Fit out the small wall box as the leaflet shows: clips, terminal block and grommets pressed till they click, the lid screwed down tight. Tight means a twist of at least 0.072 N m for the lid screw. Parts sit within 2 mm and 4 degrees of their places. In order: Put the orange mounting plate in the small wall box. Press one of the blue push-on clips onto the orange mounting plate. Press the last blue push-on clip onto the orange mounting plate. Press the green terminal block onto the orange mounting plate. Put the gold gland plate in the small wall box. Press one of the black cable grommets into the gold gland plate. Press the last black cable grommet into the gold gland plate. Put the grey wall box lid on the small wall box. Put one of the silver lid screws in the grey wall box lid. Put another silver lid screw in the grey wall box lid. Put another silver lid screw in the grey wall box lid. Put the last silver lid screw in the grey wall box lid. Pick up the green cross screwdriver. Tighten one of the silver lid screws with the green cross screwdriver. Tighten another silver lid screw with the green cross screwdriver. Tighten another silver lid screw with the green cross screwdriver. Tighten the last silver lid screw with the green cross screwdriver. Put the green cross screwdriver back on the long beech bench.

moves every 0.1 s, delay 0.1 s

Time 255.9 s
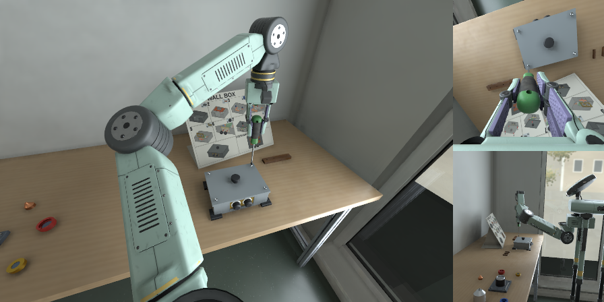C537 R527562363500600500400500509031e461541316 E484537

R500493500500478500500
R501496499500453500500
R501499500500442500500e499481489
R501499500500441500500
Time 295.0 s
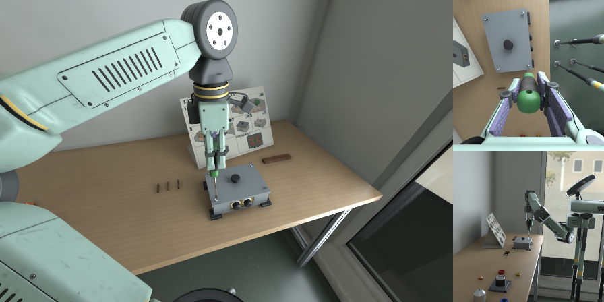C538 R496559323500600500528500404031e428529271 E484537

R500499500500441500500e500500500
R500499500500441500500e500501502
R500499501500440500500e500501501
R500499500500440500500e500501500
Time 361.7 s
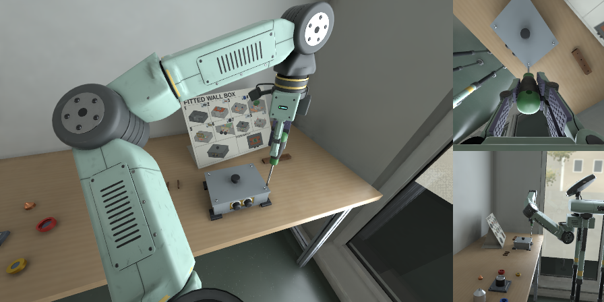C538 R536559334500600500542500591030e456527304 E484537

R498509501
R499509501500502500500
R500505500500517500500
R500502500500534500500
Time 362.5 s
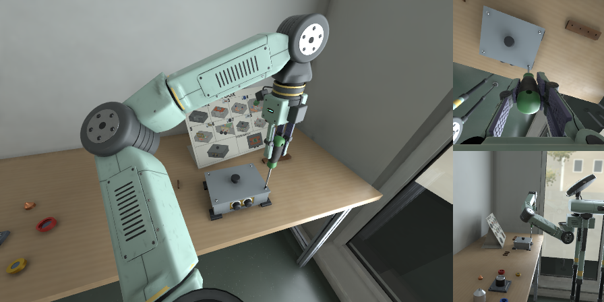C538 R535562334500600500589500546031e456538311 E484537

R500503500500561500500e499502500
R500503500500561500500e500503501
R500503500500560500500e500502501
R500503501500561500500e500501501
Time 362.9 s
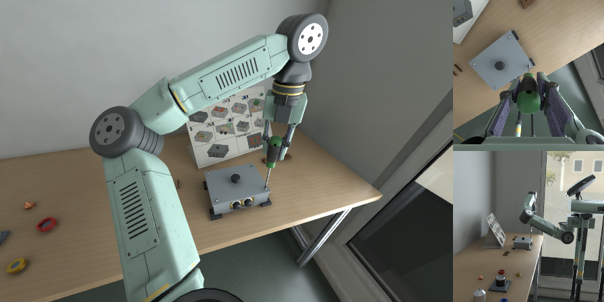C537 R535562335500600500592500460030e456539312 E484537

R500503501500560501500e500499500
R500503500500560501500e501501501
R500503500501561501500e500501500
R500503500501561500500e499498498
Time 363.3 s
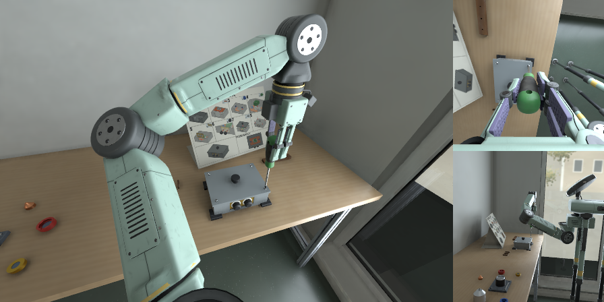C537 R535562335500600500526500403031e456540313 E484537

R500503501500560500500e499499499
R501503501501560501500e501503503
R501503501501560501500e501502502
R500503500501561500500e498498498
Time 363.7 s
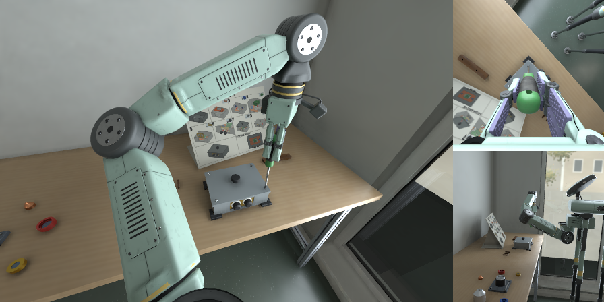C537 R535562334500600500440500420031e457540313 E484537

R500503500501561499500e497500498
R500503500501561500500e499505502
R501503501501561500500e500503501
R500502501500558500500e498496496
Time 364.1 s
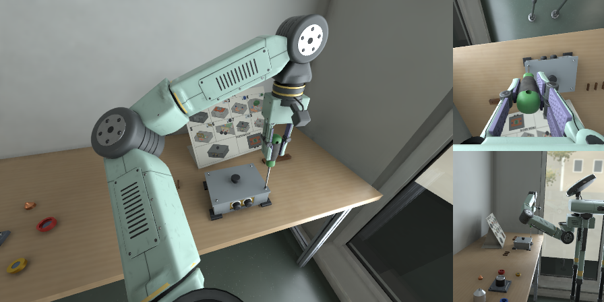C537 R535562334500600500400500496031e457540313 E484537

R500498501500535499500e498493495
R500493500500509499500
R501492500501478500500
R501496500501453500500e498481487
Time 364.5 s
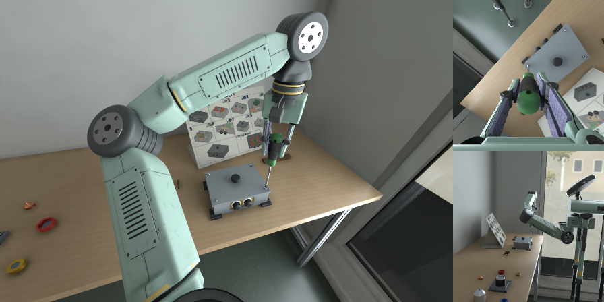C538 R535561334500600500412500547030e456538311 E484537

R500498500500441500500
R500499500500440499500e499485488
R500499500500441499500e500496497
R501499500500441500500e501501502
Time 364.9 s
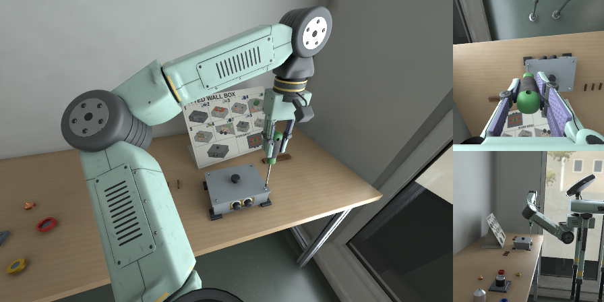C538 R536560334500600501405500470030e456530306 E484537

R501499500499441500500e501497498
R500499500500441500500e501496497
R500499500500440500500e500499499
R500499500500439500500e500502502
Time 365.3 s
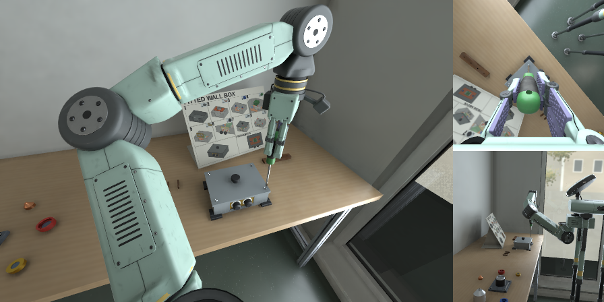C538 R536559334500600500462500407030e456529305 E484537

R500499499500439500500e501503503
R501499499500440500500e500499499
R501499499500441500500e500497497
R500499500500441500500e500498499
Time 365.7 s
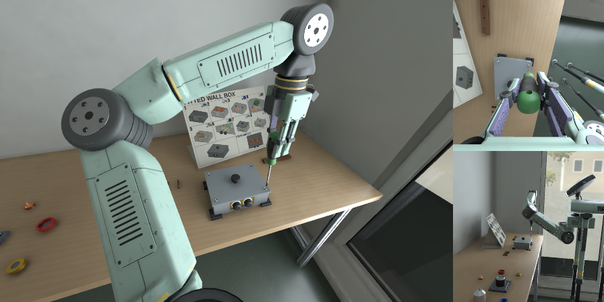C538 R536559334500600500550500413030e456529305 E484537

R500499500500441500500e500501501
R500499499500440500500e500502502
R501499499500440500500e501502502
R501499499500440500500e500498499
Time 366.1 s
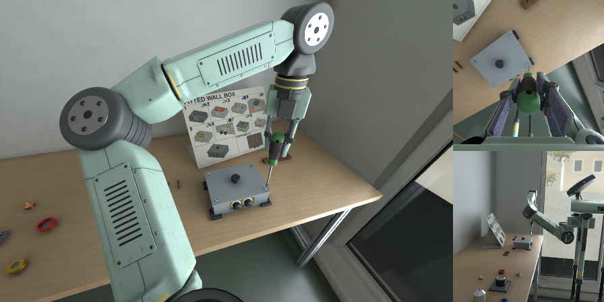C538 R536559334500600500599500484030e456529305 E484537

R500500500500439500500e500497497
R500500500500440500500e500500500
R500500500500447500500e501505504
R501500500500457500500e501505504
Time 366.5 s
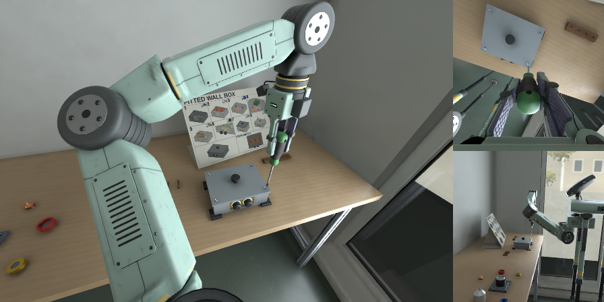C537 R536559334500600500574500567030e456529305 E484537

R500500500500475500500
R500499500500491500500
hold
hold
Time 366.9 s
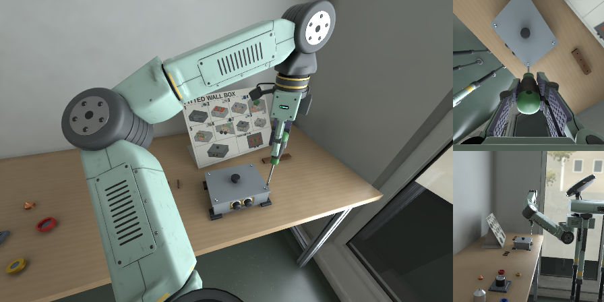C538 R536558334500600500541500591030e456529306 E484537

R498504500
R496508500
R497509501
R499508501500503500500
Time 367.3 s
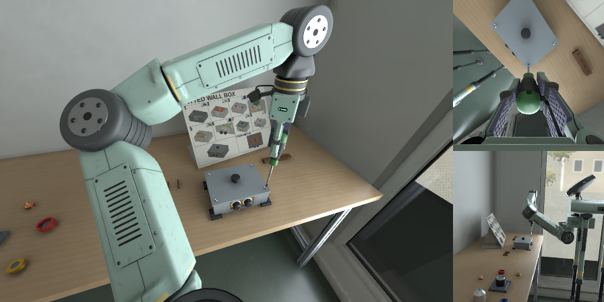C538 R535560334500600500541500591030e455530305 E484537

R499505500500519500500e499514510
R499502500500537500500e502522517
R500502501499550500500
R500502501499558500500e504517513
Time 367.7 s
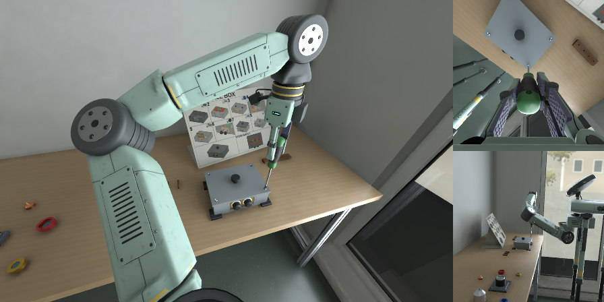C537 R535562334500600500564499577031e455535309 E484537

R500502500500560500500e501505503
R500502500500561500500e500503501
R500502500500561500500e501504503
R500502501500561500500e500503502
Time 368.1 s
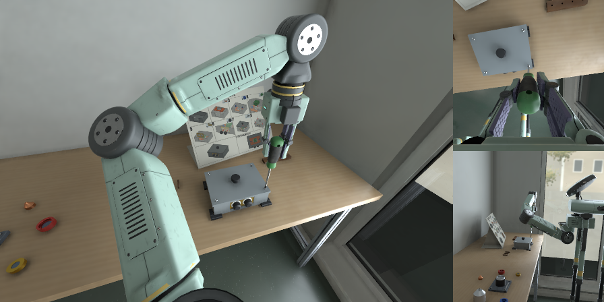C537 R535562334500600500600500501030e456539312 E484537

R500502500500560500500e499498498
R500502500500561500500e500500500
R500503500500560501500e500501501
R501503501500560501500e501499500
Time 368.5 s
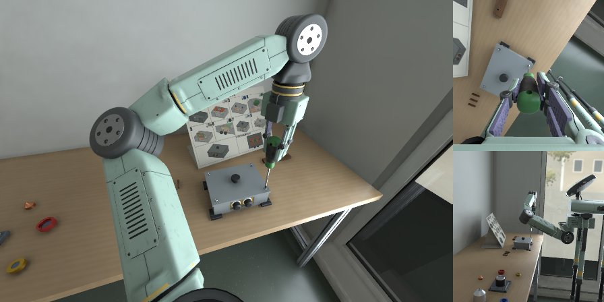C537 R535562334500600500563500422030e456540313 E484537

R501503501500561500500e500499499
R500502500500560500500e499498498
R500502500500561500500e499502501
R500503500500561500500e500503502
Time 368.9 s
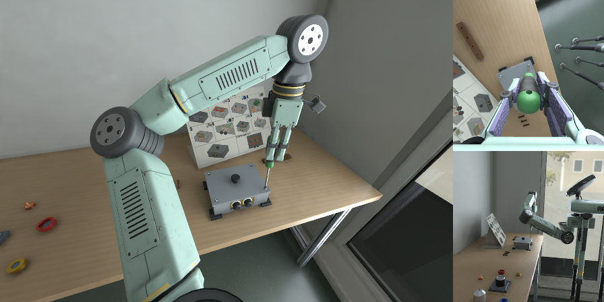C537 R535562334500600500479500402030e456539312 E484537

R501502500500560500500e500501500
R501502500500561500500e499499498
R500502500500560500500e499502501
R500502500500560500500e499502501
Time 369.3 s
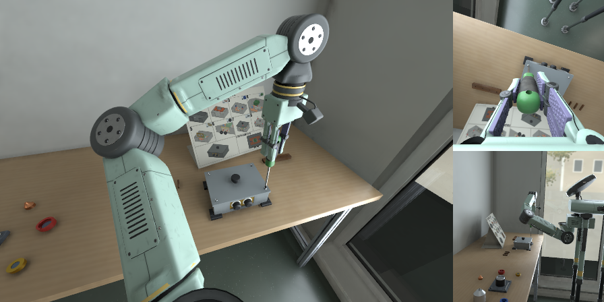C537 R535562334500600500410500456030e457539312 E484537

R500502500500561500500e499500499
R500502500500557500500e499501500
R500497500500537500500
R501493500500510500500e502495498
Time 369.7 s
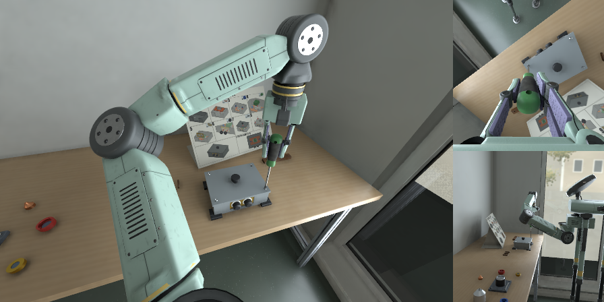C537 R535562334500600500408500540030e456540312 E484537

R501493500500477500500e499483489
R500496500500453500500e496474481
R500498500500443500500e496473479
R500499500500441499500e498485488
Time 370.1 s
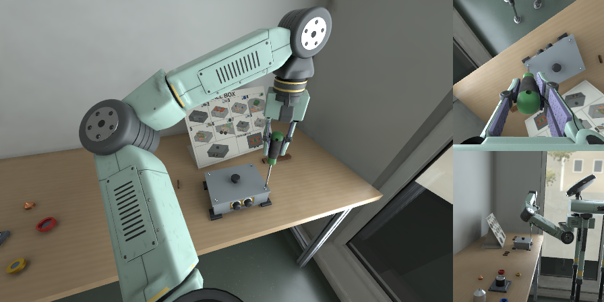C538 R535560334500600500401500516030e456533308 E484537

R500499501500439499500e499496497
R501499500500441500500e501499500
R501499500500440500500e501499500
R501499499500440500500e501499500
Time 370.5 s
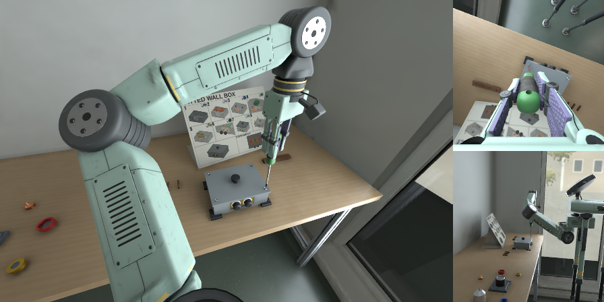C538 R536560334500600500424500434030e456529305 E484537

R500499500500440500500e500500500
R500499500500439500500e500501501
R500499500500441500500e500501501
R500499499500441500500e500499499
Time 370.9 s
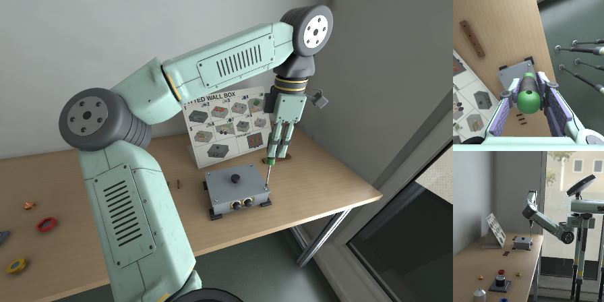C538 R536559334500600500505500400030e456529305 E484537

R500499499500439500500e500499499
R500499499500439500500e500500500
R501499499500440500500e501500500
R501499499500441500500e501500500
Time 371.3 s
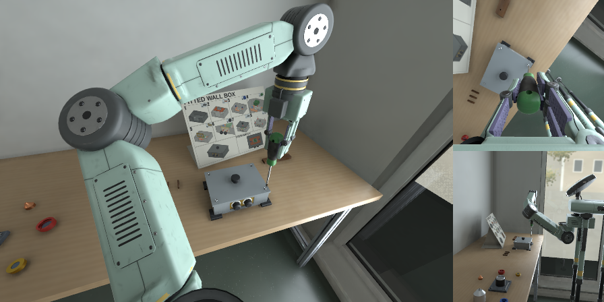C538 R536559334500600500581500441030e456529305 E484537

R501499500500440500500e500501501
R500499500500440500500e500499500
R500500500500441500500e500499499
R500500499500441500500e500498499
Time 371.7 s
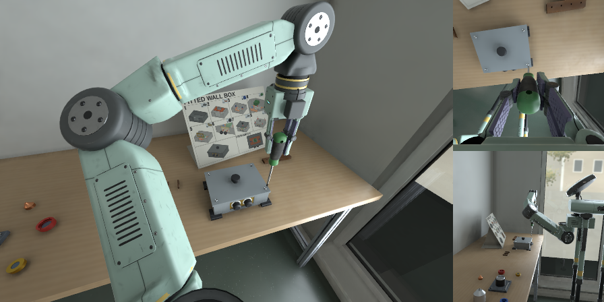C538 R536559334500600500597500525030e456529305 E484537

R501500500500447500500e500505504
R501500500500457500500e500503502
R500500500499475500500
R499499500500491500500
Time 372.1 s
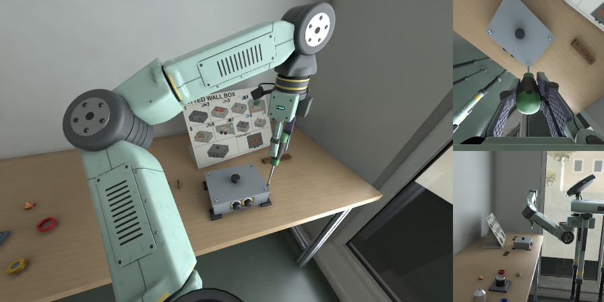C538 R536559333500600500551500586030e456529306 E484537

hold
R500500500500500500500
hold
hold
R499503501
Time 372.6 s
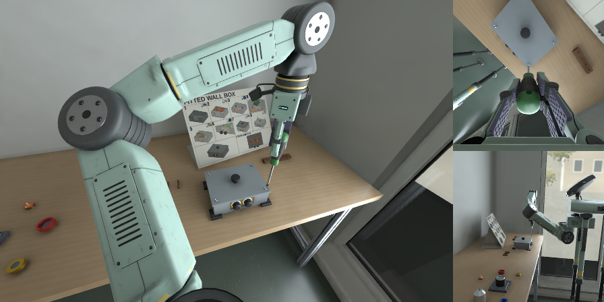C538 R536559334500600500543500590030e456529305 E484537

R497507502
R497510502
R499509501500501500500
R500505500500511500500
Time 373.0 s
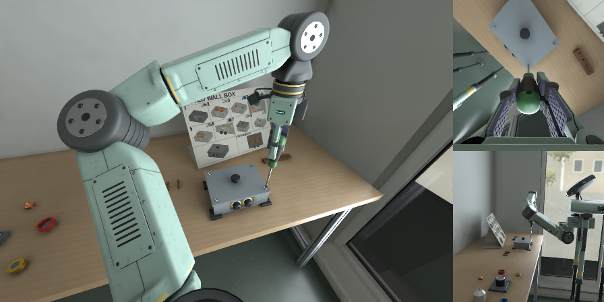C538 R535562334500600500544500590030e455530305 E484537

R500502500500525500500
R499502501500541500500e502524518
R500502501500553500500
R500502501500559500500e503518513
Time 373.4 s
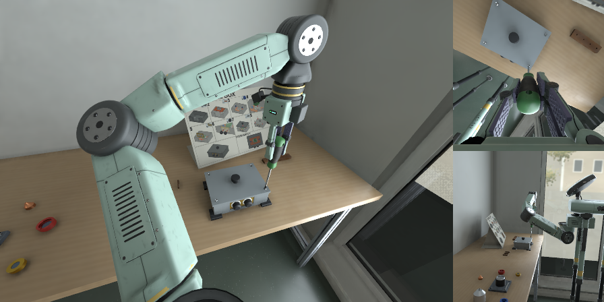C537 R535562334500600500578500562031e455535309 E484537

R500502500500561500500e501507504
R500502500500560500500e499501499
R500502501500560500500e500502501
R500502501500561500500e500501501
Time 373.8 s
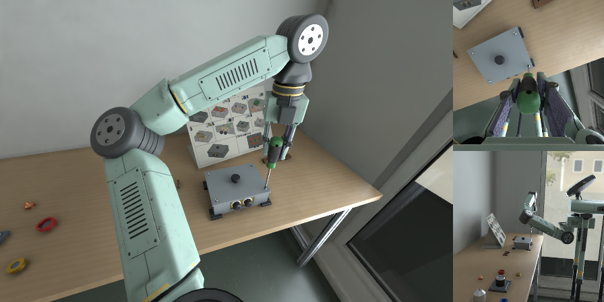C537 R535562334500600500597500477030e456539313 E484537

R501502500500560500500e499497498
R501502500500561500500e499499499
R500502500500561500500e500501500
R500502501500560500500e500502501
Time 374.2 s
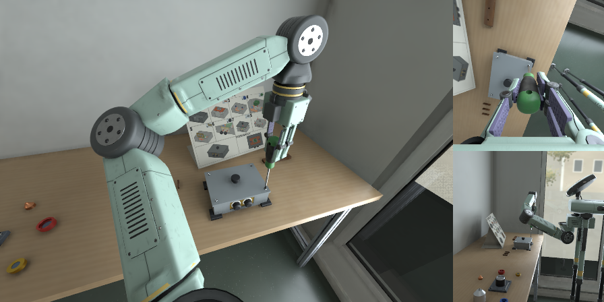C537 R535562334500600500544500410030e456539313 E484537

R500502500500560500500e499500500
R501503500500561500500e500501501
R501503500501562500500e500501500
R501502500500560500500e500501500
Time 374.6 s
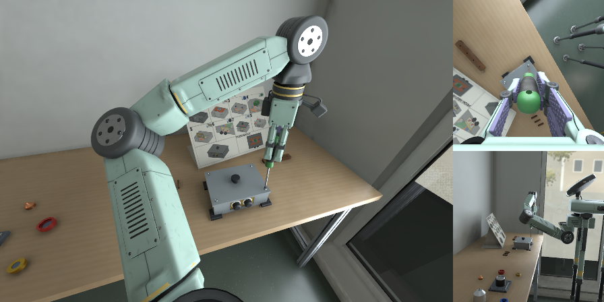C537 R535562334500600500457500410030e457540313 E484537

R500502501500560500500e499500499
R500502500500561500500e499502501
R500503500501560499500e499503501
R501502500501550500500e498498498
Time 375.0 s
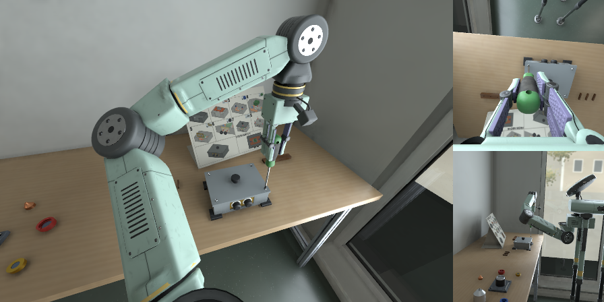C537 R535562334500600500403500477030e457540313 E484537

R501502500500540500500e499502500
R500502500500535500500e499501500
R500502500500532499500e498500499
R500502500500521499500
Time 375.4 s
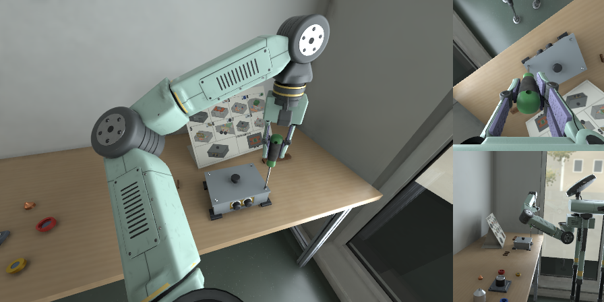C538 R535562334500600500406500534030e457539313 E484537

hold
hold
hold
R501496500
R502490501501497499500
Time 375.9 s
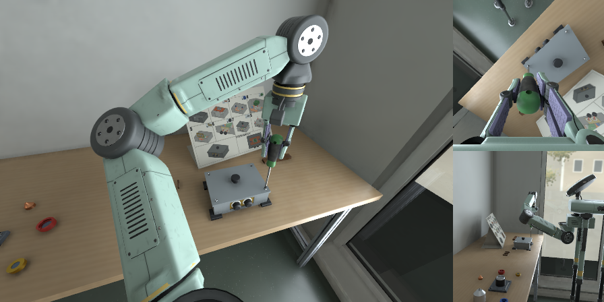C537 R535562334500600500411500545030e456540313 E484537

R505484501505478498500
R510485500509457495500
R520500503512446491500e496468475
R528514505513445488500e500472478
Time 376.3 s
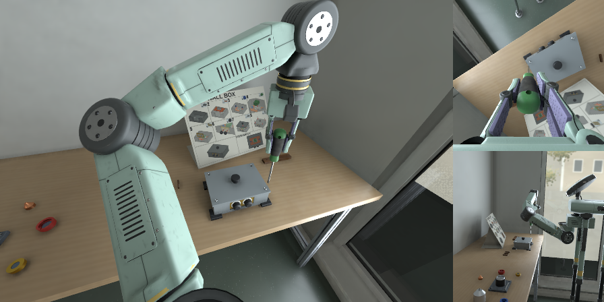C537 R538558334502600507401501514030e456533308 E484537

R532520505513448485500e505484489
R533521504513450482500e508495501
R532521505512452479500e510502509
R531520504510455477500e514515521
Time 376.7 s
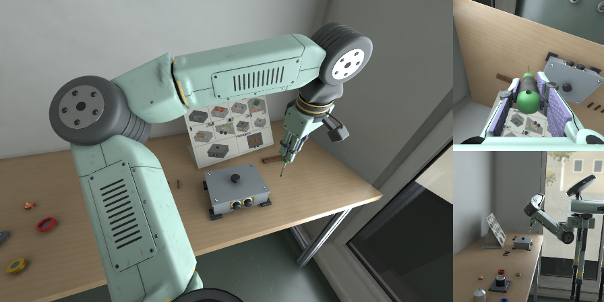C537 R551565337507595531423525442030e459524303 E484537

R531521504509456475500e520534536
R533522504509457472500e528549545
R534522504509457469500e532543538
R534522504509457465500e534532527
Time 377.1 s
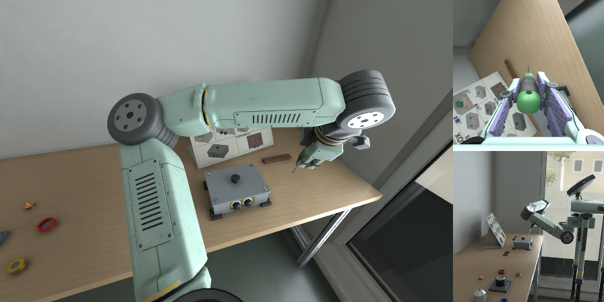C538 R564574339513585551487552416030e467537316 E484537

R534521504509459462500e534522519
R535522504508461459500e535520516
R536524504507462455500e541523515
R536523504506466453500e541532515
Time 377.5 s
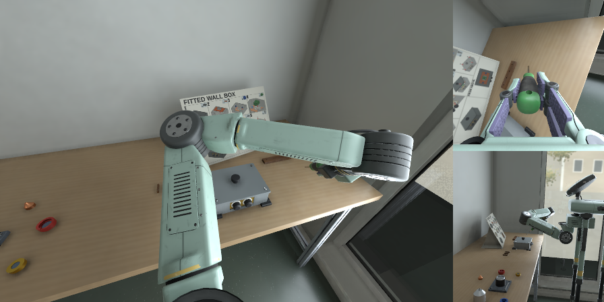C538 R579584341518568571565546439030e483548326 E484537

R535522504506471453500e541531511
R535523503507477458500e541509503
R534524503510485467500e544488495
R533524504514493480500e547488492
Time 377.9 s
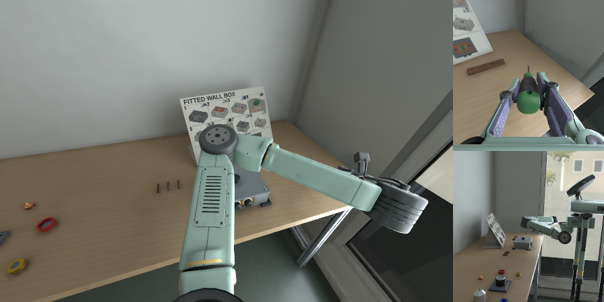C538 R595594342522546586598492479030e501557330 E484537

R529526504516498490500e549493490
R520529503517500495500e547495488
R511529501515501496500e539499489
R505526501510500498500e526507494
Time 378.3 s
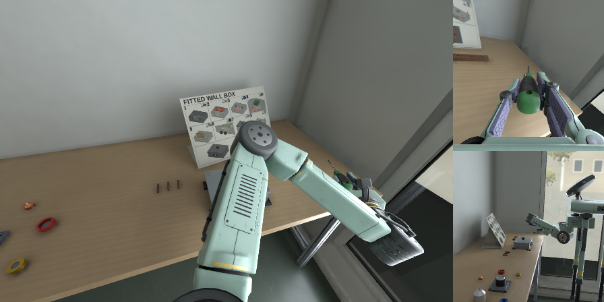C538 R607605344524521595595475481030e521554326 E484537

R501521501504500499500e514511498
R499513500501500500500
R499506500
R500503500
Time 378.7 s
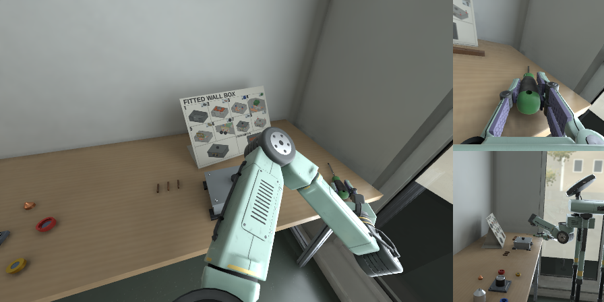C538 R608614344525511596594475478030e529557325 E484537

hold
hold
R500501500499500500519
hold
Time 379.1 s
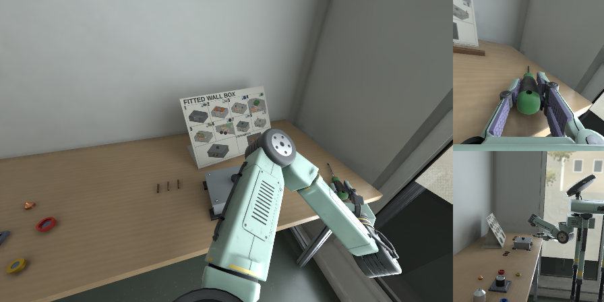C537 R608614344525510596594475478030e529558325 E484537

hold
hold
hold
hold
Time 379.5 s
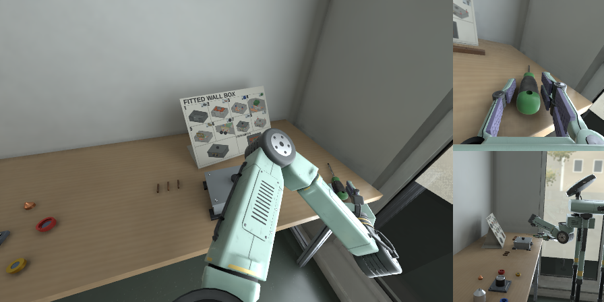C538 R608615344525511596594475479050e529558325 E484537

R500496501
R500484500498501501500
R500473499494502502500
R499469496489503503500
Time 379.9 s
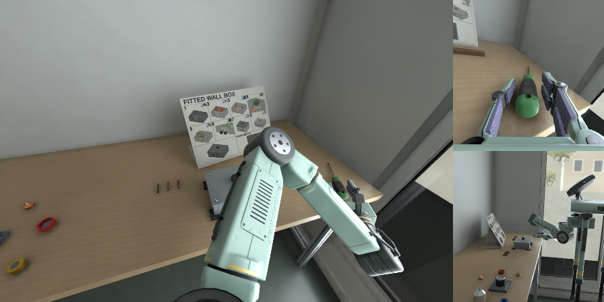C538 R608612344525513596594475478050e527555325 E484537

R498470493486505504500e469470498
R498472491484506504500e466479500
R498474490485506504500e467496505
R499481493489504503500e476507507
